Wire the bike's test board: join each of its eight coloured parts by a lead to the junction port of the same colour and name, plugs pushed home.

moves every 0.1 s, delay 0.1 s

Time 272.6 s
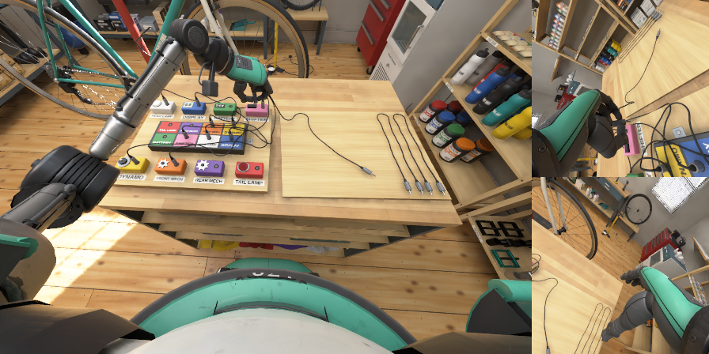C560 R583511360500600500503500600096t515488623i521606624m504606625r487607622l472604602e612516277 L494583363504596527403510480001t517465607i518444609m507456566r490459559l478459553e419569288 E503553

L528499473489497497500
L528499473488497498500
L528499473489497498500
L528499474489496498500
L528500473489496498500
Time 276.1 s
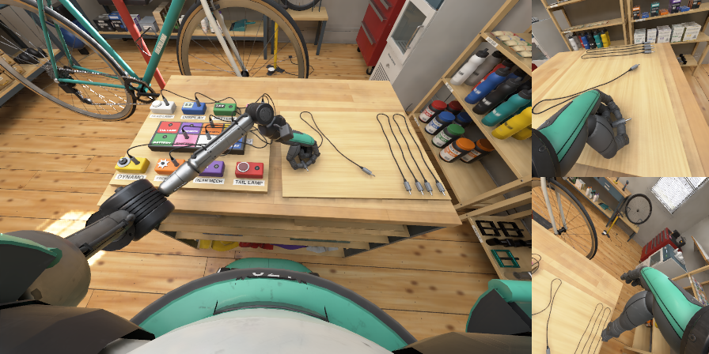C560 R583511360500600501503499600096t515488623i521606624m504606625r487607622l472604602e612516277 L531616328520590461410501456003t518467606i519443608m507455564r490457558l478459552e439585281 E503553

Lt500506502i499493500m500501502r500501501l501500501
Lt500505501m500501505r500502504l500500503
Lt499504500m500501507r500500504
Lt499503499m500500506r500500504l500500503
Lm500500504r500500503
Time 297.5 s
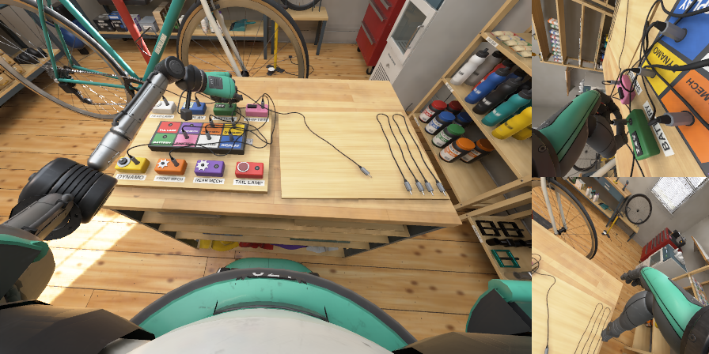C560 R583511360500600501503499600096t515488623i521606624m504606625r487607622l472604602e612516277 L468601388503582557400507494001t516465606i519443608m506455562r490457556l478458551e416572284 E503553

Lr500499500
L499502499
hold
L499503499
hold
hold
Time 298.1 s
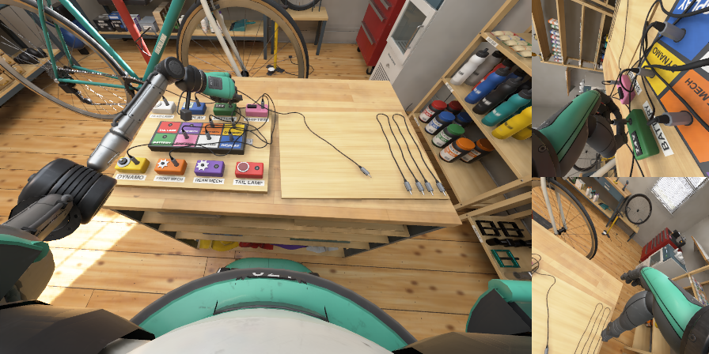C560 R583511360500600501503499600096t515488623i521606624m504606625r487607622l472604602e612516277 L468601388503582557400507494000t516464606i518443609m506455563r490457556l478458551e416572284 E503553

Lt504477485i505522483
L498503499t505475483i506524481
L498504499t505474482
L498505499i506525480
L498506500
L498506500
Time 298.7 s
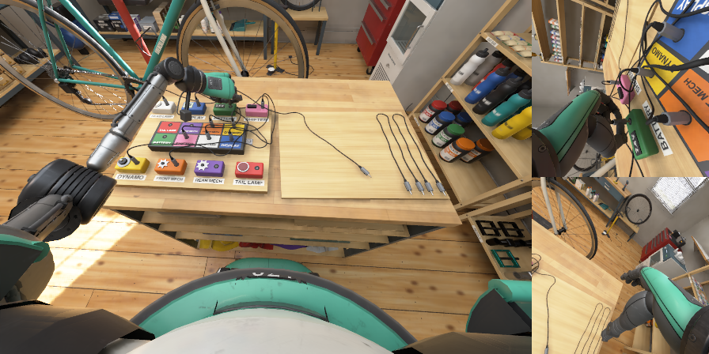C560 R583511360500600501503499600096t515488623i521606624m504606625r487607622l472604602e612516277 L467601388503582558400508494000t516464606i518443609m506455563r490457556l478458551e416572284 E503553

L498506500
L498505499
hold
hold
L498506500
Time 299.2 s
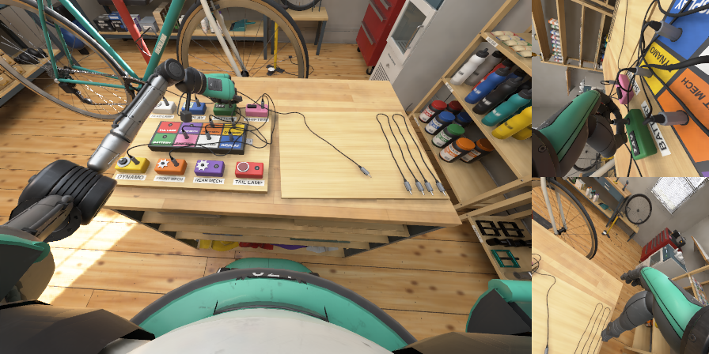C560 R583511360500600501503499600096t515488623i521606624m504606625r487607622l472604602e612516277 L467602388503582558400508494000t516463607i518442609m506455563r490457556l478458551e416573283 E503553

L498507500
L498508500
L498509500
L498510499
L498510499
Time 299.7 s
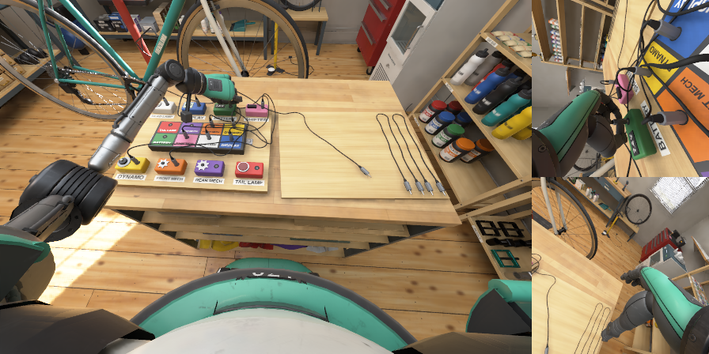C559 R583511360500600501503499600096t515488623i521606624m504606625r487607622l472604602e612516278 L467603388503582558400508494000t516463606i518442609m506455563r490456556l478458551e416573284 E503553

L498511499
L498512499
L498513499
L499513499
hold
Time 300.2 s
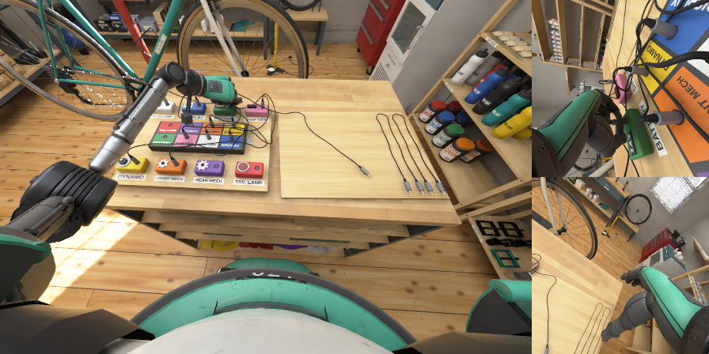C559 R583511360500600501503499600096t515488623i521606624m504606625r487607622l472604602e612516278 L467604388503582558400508494000t515463606i518442610m506455563r490456556l478458551e416573283 E503553

hold
L499507500t506477484i506524481r500501500l500500501
L500504500t504488494i503513490m500499503r500501502
L500503501t503502499i500499497m500503507r500502505l501502504
L501501500t502508502i499493498m500502511r500502508l501503507
L500495499t503509502i499492498m500502511r500501506l501502506
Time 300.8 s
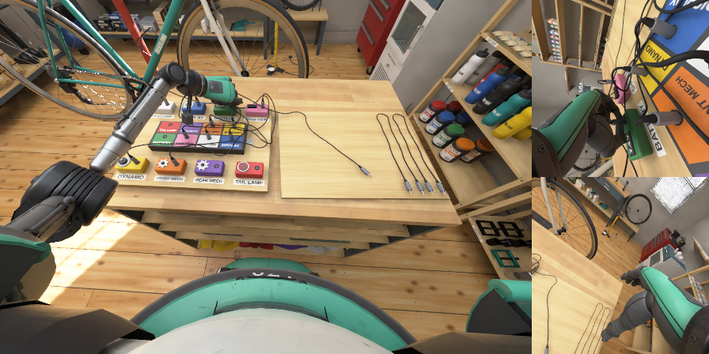C560 R583511360500600501503499600096t515488623i521606624m504606625r487607622l472604602e612516277 L467604388503582558400507494000t515464606i518442609m506455563r490458558l478459552e417573283 E503553

L499488500t501507501i499494500m500500509r499501504
L500483501t501502499m500499506r499500504l500500502
L500484500t500499499i500500501r500500502e495493502
L500490499m500499500r500500501e496494501
Li500501500m500500498
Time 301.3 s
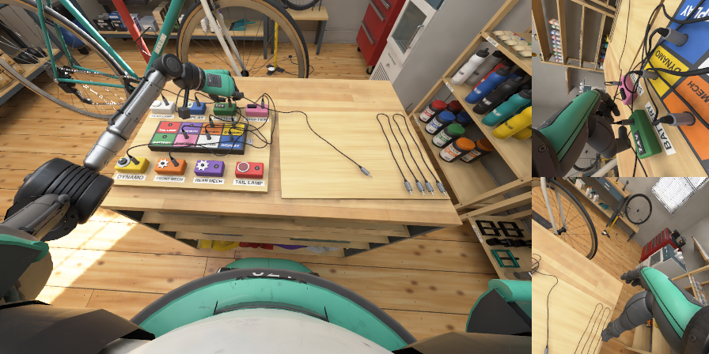C560 R583511360500600500503500600096t515488623i521606624m504606625r487607622l472604602e612516277 L468598387503582557400507494011t518471607i517434607m506457576r490459566l478461559e415571283 E503553

hold
hold
hold
R500500500
L500499499
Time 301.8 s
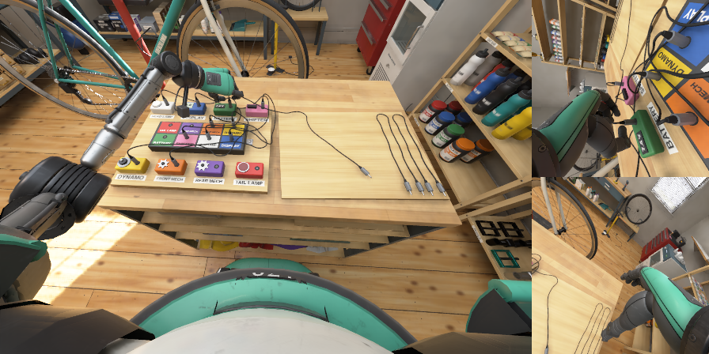C560 R583511360500600500503500600096t515488623i521606624m504606625r487607622l472604602e612516277 L468598387503582557400507494010t518471606i518435608m506457574r490459566l478461559e414571284 E503553

L500494498
L499488496
L500478492
L504472488499499499500
L514474484495498498500
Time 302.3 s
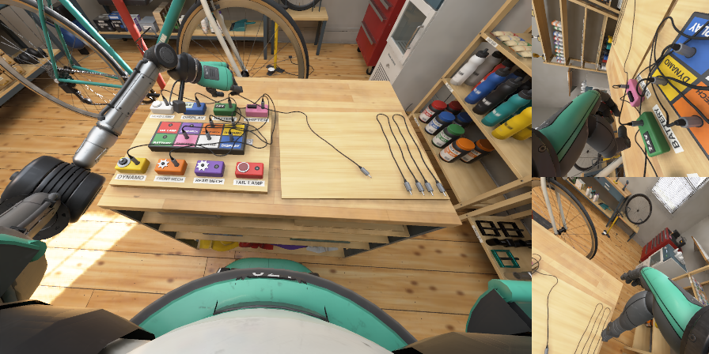C560 R583511360500600500503500600096t515488623i521606624m504606625r487607622l472604602e612516277 L468591385503582557400507494010t518471606i518435608m506457574r490459566l478461559e413570283 E503553

L527482481491496497500
L539490479489495497500
L546495477487494496500
L548497476485493496500
L548496476485493496500
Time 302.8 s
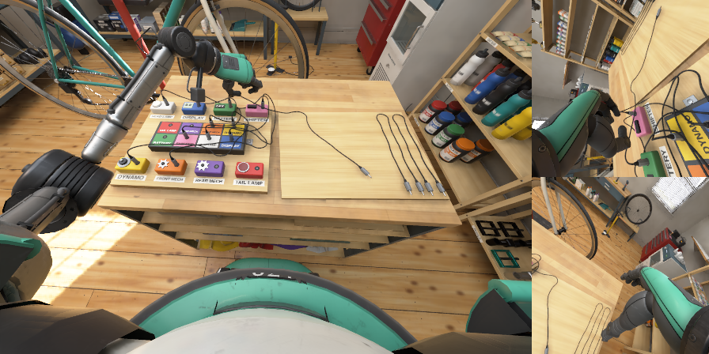C560 R583511360500600500503500600096t515488623i521606624m504606625r487607622l472604602e612516277 L486584373504591541402512483010t518471606i518435608m506457574r490459566l478461559e416569286 E503553

L548497476486493495500
L548498476486494495500
L548497477486494495500
L548497477486493496500
L547498476485493496500
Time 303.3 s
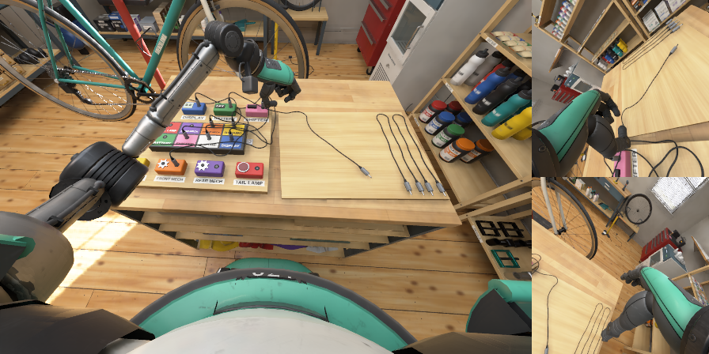C560 R583511360500600501503499600096t515488623i521606624m504606625r487607622l472604602e612516277 L513583360509598516406513468010t518471606i518435608m506457574r490459566l478461559e430570291 E503553

L547498476485493495500
L547498477486493495500
L547500477486493496500
L545506477486494496500
L543512478486494495500
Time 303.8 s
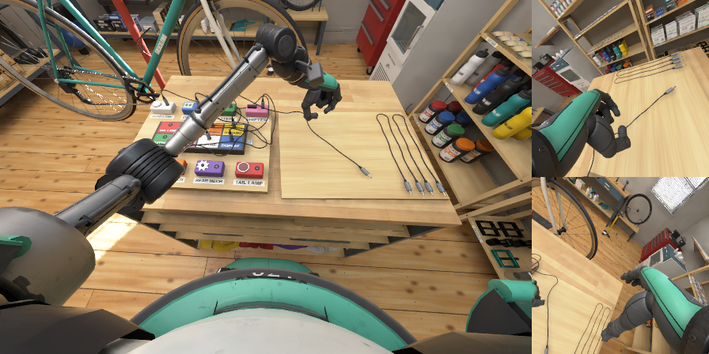C560 R583511360500600501503499600096t515488623i521606624m504606625r487607622l472604602e612516277 L540583347516598490412510453010t518471606i518435608m506457574r490459566l478461559e447571294 E503553

L542521479486493495500e524506494
L540527480486493495500e517501497
L538530481486493495500e512497500
L535530482487494496500e511494502
L527529486491495497500e508494502
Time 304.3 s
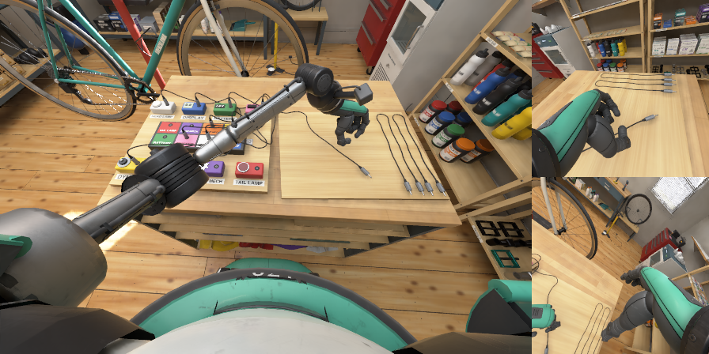C560 R583511360500600501503499600096t515488623i521606624m504606625r487607622l472604602e612516277 L562596335527590467419502441010t518471606i518435608m506457574r490459566l478461559e459571292 E503553

L518526491494497497500e504495502
L508519496497498498500e501497502
L501512499e498499501
L499505501
hold
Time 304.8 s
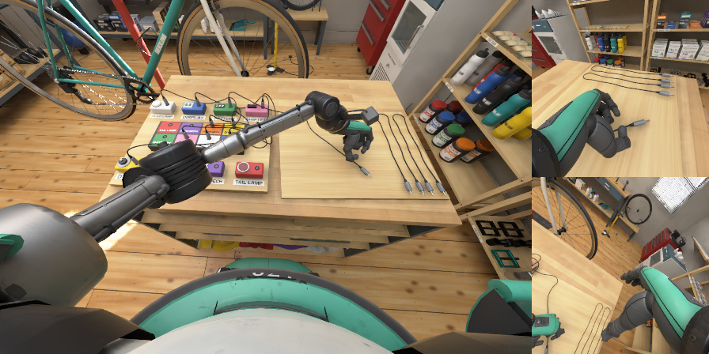C560 R583511360500600501503499600096t515488623i521606624m504606625r487607622l472604602e612516277 L569606332531586461422500437010t518471606i518435608m506457574r490459566l478461559e462569293 E503553

hold
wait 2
L502502496500501500500
L506505492500503500500e503497501
L510508487500504500500e506494502
L512509485500505500500e507493502
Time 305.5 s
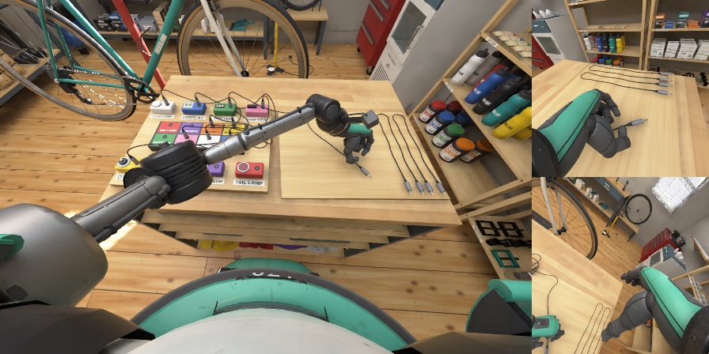C560 R583511360500600500503500600096t515488623i521606624m504606625r487607622l472604602e612516277 L571608330531586460421500439010t518471606i518435608m506457574r490459566l478461559e463569293 E503553

L511511486500504500500e507494502
L508511490500503500500e506495502
L504510494e503496501
L502509496e502498500
L500507498e501499500
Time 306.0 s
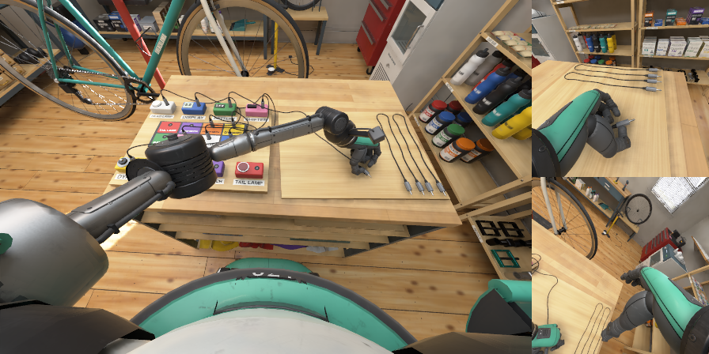C560 R583511360500600500503500600096t515488623i521606624m504606625r487607622l472604602e612516277 L575613324528587458417500444010t518471606i518435608m506457574r490459566l478461559e466565294 E503553

L500506500e501498501
L500504500e501497502
L500503500e500497502
L499504500t499500500
hold
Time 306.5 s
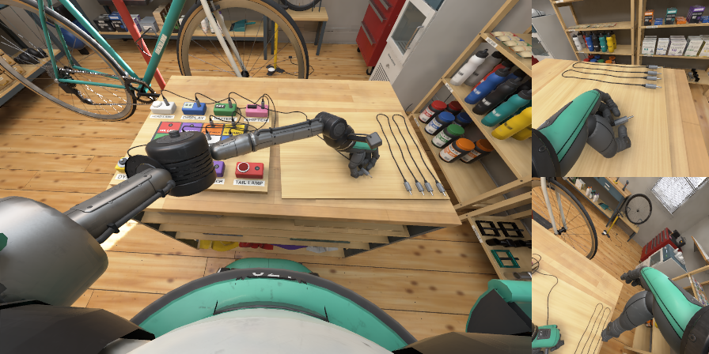C560 R583511360500600501503499600096t515488623i521606624m504606625r487607622l472604602e612516277 L576616324528586459417500444010t518471606i518435607m506457574r490459566l478461559e466564295 E503553

Li500500501
hold
hold
Lt499496501i500504501
hold
Lt499496500i500505500
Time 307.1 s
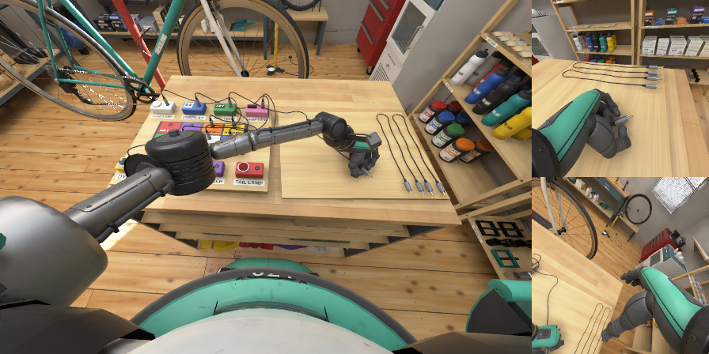C560 R583511360500600501503499600096t515488623i521606624m504606625r487607622l472604602e612516277 L576616324529586459417501444009t518470606i518436608m506457574r490459566l478461559e466564295 E503553

Lt499497500i500505500
Li501505500
Li500504500
Lt499501500i500501500
Lt499499499i500502499m500500498r500500498l501500499
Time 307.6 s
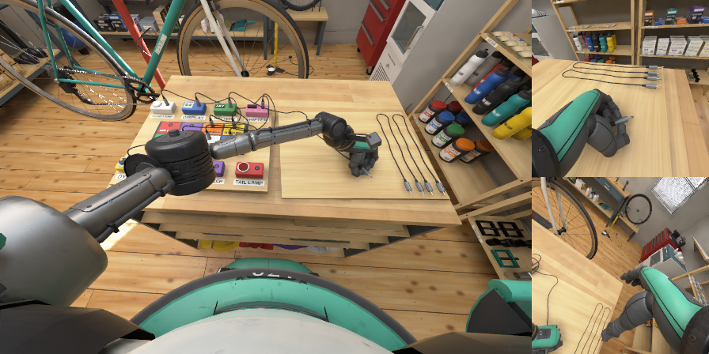C560 R583511360500600501503499600096t515488623i521606624m504606625r487607622l472604602e612516277 L576616324529586459417501444002t518466606i519442608m506457574r490459566l478461559e466564295 E503553

Lt500497498i501503498m500500497r500500497l501499497
Lm500500497
Lt500495499i501505499m500500497r500500497l501499497
Lm500500497r500500497
Lm500500497l500500498
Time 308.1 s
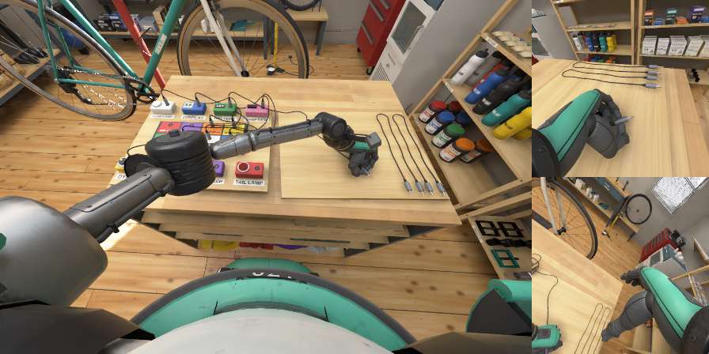C560 R583511360500600501503499600096t515488623i521606624m504606625r487607622l472604602e612516277 L576616324529586459417501444001t519465605i519443607m506457571r490459563l479460556e466564295 E503553

Lm500500497r500500497l500500498
hold
L499502499t500493497i501507497m500500497r500499497l500499498
L499500499t501488494i502511494
L499496500t501487493i502512493m500499497r500499498l500499498e498493504
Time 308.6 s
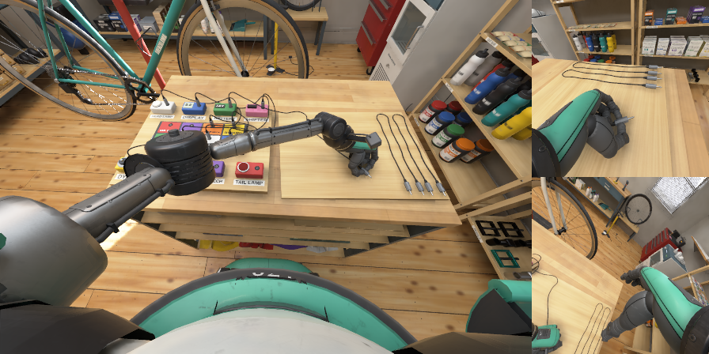C560 R583511360500600501503499600096t515488623i521606624m504606625r487607622l472604602e612516277 L576616324529586459417500444000t518465606i519444607m506456566r490459558l478459553e466564295 E503553

L500488500r500499498e496487508
L499479501t501491496i498509495m500499498e494486508
L495473501501500500500t501494497i500506497r500499499l500499499e489487508
L486472501502501501500r500499499e481489508
L471478502505501502500t501493497e468492509
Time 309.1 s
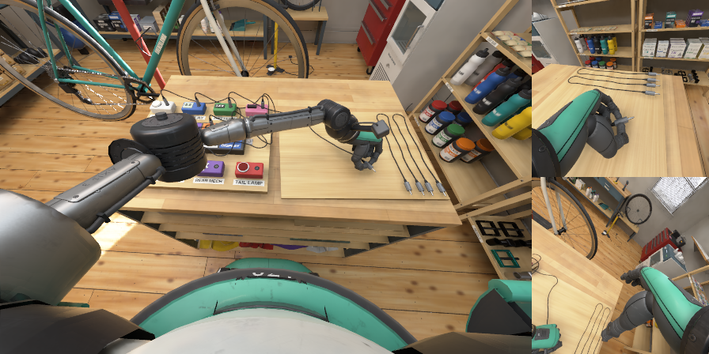C560 R583511360500600501503499600096t515488623i521606624m504606625r487607622l472604602e612516277 L574606324528587460417501444000t518465606i519444608m506455563r490458556l478458551e463558299 E503553

L458484503507501503500t501492496i501508496
L450488504508501504500t502490495i502509495
L447490504509501504500t502489495i502510494
L446490504509502504500t502487494i503512493
L446490503509502505500t502486493i503513492e452485496
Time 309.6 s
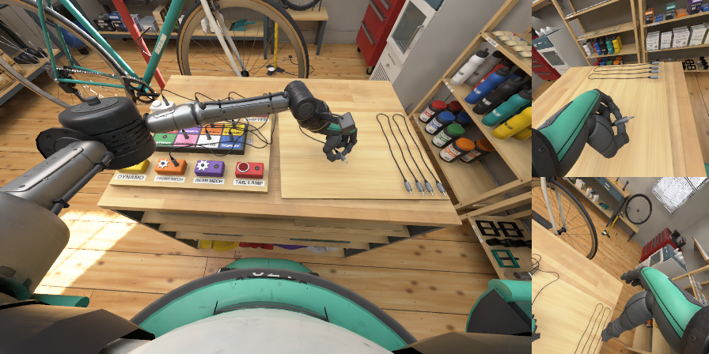C560 R583511360500600500503500600096t515488623i521606624m504606625r487607622l472604602e612516277 L550599327522594473416504445000t518465606i519444608m506455563r490457556l478458551e440554302 E503553

L446491503509502505500e453484492
L445491504509502505500e454486488
L445491504509502505500e456487484
L446491504509501505500
L446491505509501505500
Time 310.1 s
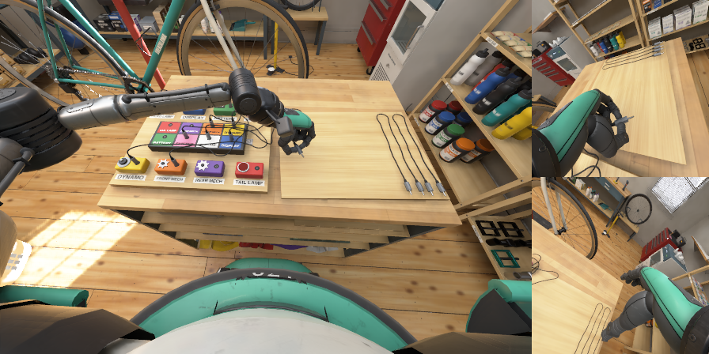C560 R583511360500600500503500600096t515488623i521606624m504606625r487607622l472604602e612516277 L520594329513599490415506448000t518464606i518444608m506455563r490457556l478458551e414546296 E503553

L446491504509502505500
L446491504509502505500
L446491505509501505500
L446491505510501505500
L446491504510502505500e469486462
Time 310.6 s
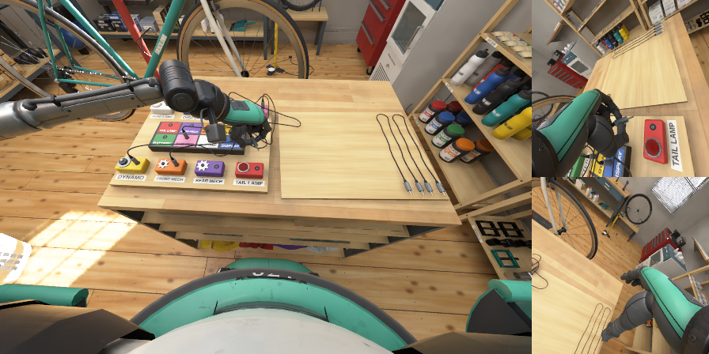C560 R583511360500600500503500600096t515488623i521606624m504606625r487607622l472604602e612516277 L490589331504600508413508451000t518464606i518444608m506455563r490457556l478458551e393541280 E503553

L446491504509502505500e473486461
L446491505509501504500e477490459
L447492505509501504500t502488493i503512492e480491458
L447492505509501505500t501492496i502509495
L446491505509501505500t501495498i501506497
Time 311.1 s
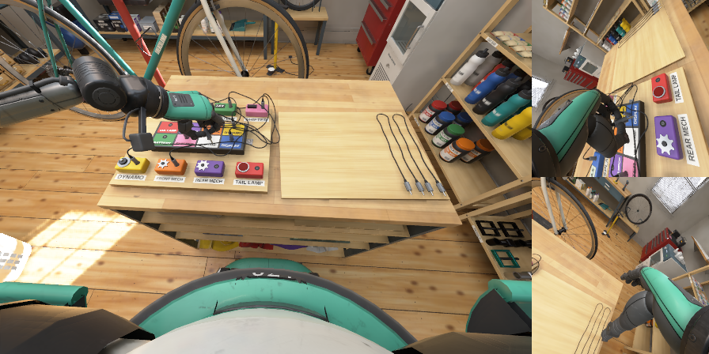C560 R583511360500600500503500600096t515488623i521606624m504606625r487607622l472604602e612516277 L460584334496597526411509455000t518464606i518444608m506455563r490457556l478458551e379535257 E503553

L446492505509501505500
L447492505509501505500
L449496507510501504500i501506496
L454504514510501504500
L461513522509501505500
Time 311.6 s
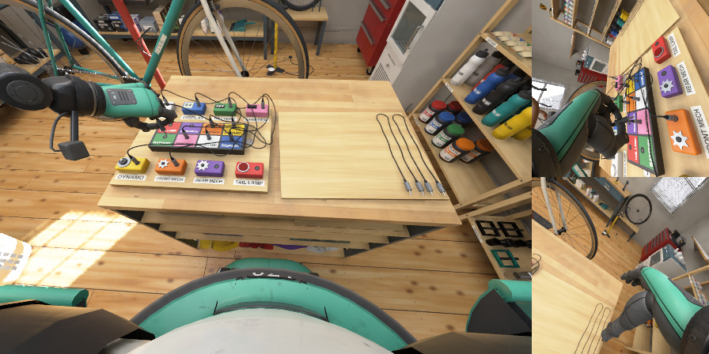C560 R583511360500600501503499600096t515488623i521606624m504606625r487607622l472604602e612516277 L431581337489590543410509458000t519465606i519444608m506455563r490457556l478458551e375530237 E503553

L468522529509501505500
L475527529508501504500t501494497
L483527521506501503500t501492496i502508495
L491523511t501490495i502509494
L497516504502500501500t501491496i502509495
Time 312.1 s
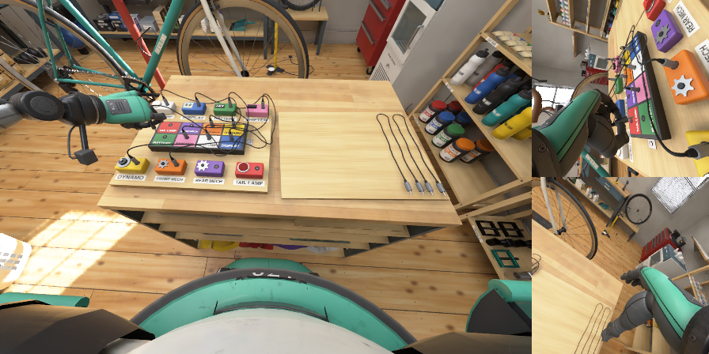C560 R583511360500600500503500600096t515488623i521606624m504606625r487607622l472604602e612516277 L417593350484582554408508461000t519465606i519444608m506455563r490457556l478458551e375531240 E503553

L500509501t501494498i501506497
hold
hold
Lt501494497
hold
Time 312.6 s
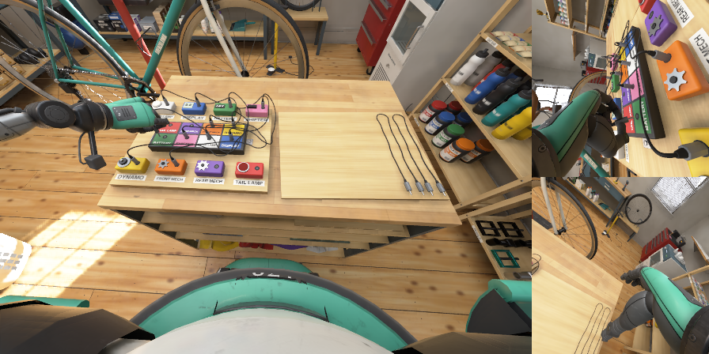C560 R583511360500600501503499600096t515488623i521606624m504606625r487607622l472604602e612516277 L416596351483582555408508461000t519465606i519444608m506455563r490457556l478458551e375533242 E503553

hold
L500503502
L501506505
L502508507t501495498
L501507507
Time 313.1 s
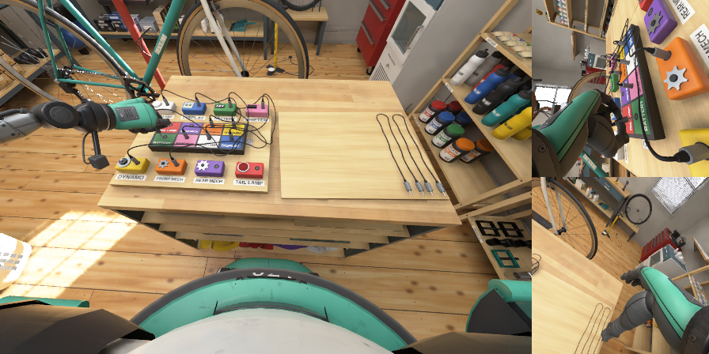C560 R583511360500600501503499600096t515488623i521606624m504606625r487607622l472604602e612516277 L417598353484582555408508461000t519465606i519444608m506455563r490457556l478458551e376533243 E503553

L501506506
L501505504
L501503501
L501501497i500505497
L502499495
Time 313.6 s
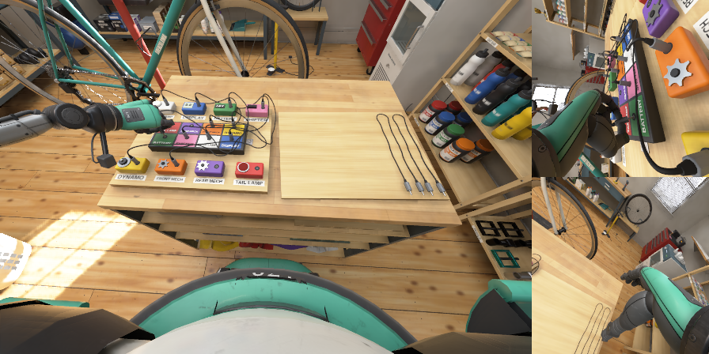C560 R583511360500600501503499600096t515488623i521606624m504606625r487607622l472604602e612516277 L417601355483582555408508461000t519465606i519444608m506455563r490457556l478458551e376535246 E503553

L503498494t501496498
L503498493t501495498i501506497
L503499493i501505497
L502501494t499495497
L502502496i501506497
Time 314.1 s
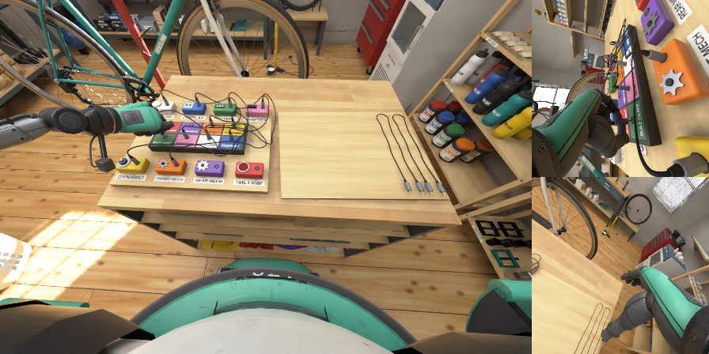C560 R583511360500600500503500600096t515488623i521606624m504606625r487607622l472604602e612516277 L419600352483581556408508461001t519465607i518443608m506455563r490457556l478458551e376534244 E503553

hold
L500501499
hold
L500500499
Lt501493497i501507496
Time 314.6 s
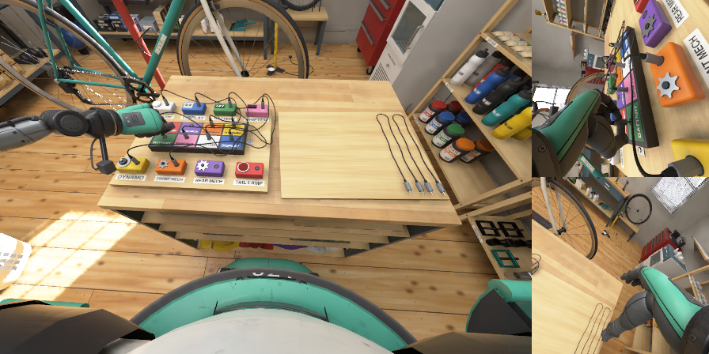C560 R583511360500600501503500600096t515488623i521606624m504606625r487607622l472604602e612516277 L419601351483581556408508461001t517465606i518443608m506455563r490457556l478458551e376534243 E503553

Lt501495498i501506497
Lt501493497i501507496
Lt501489495i502511494m500500501r500500501l501501501
L499500499t502487493i503512492
Li503513492
L499500498m500500499r499499499
L499501498t502485491i503515490
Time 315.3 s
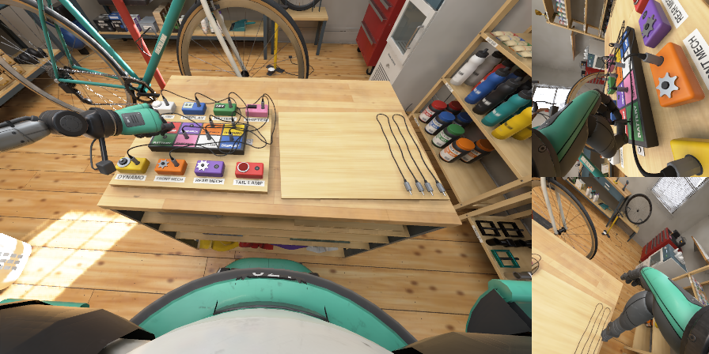C560 R583511360500600500503500600096t515488623i521606624m504606625r487607622l472604602e612516277 L419601351483582556408508461001t517465606i518443609m506455564r490457557l478459551e375534243 E503553

L498502498t503482489i504518488
L498503498t503480487i505520486
L498504498t504478485i505522483l500499500
L498505498t504475483i506524481
L498506498t504475482i506525480
